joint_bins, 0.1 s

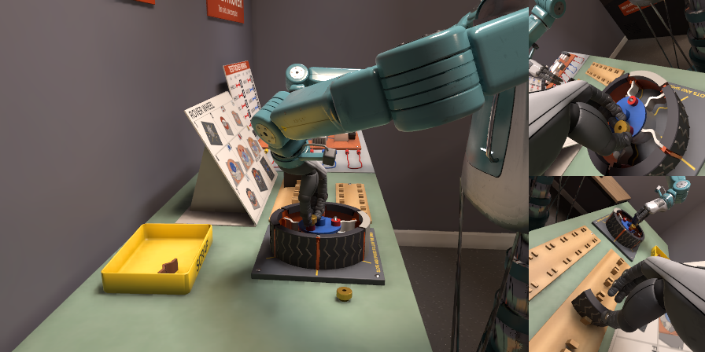R joints 51 46 -33 64 92 -92 -86, 493 -358 93, 0 0 -100, 1 100 0, 24, tips 15 27 125, 24 66 125, 7 66 125. L joints 79 32 -94 84 111 -57 -69, 449 79 76, 1 0 -100, 33 95 1, 17, tips 17 -31 124, 23 -63 125, 6 -63 125. Torso joints 340. Base. Camera 421 888 387, 13 -95 -27, -99 -13 -2

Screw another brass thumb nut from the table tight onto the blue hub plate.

128 128 128 128 128 128 128 63 128 128 128 128 128 128 128 128 128 129 112 129 106 131 100 90 6 126 128 129 128 128 128 128 128 128 128 128 128 128
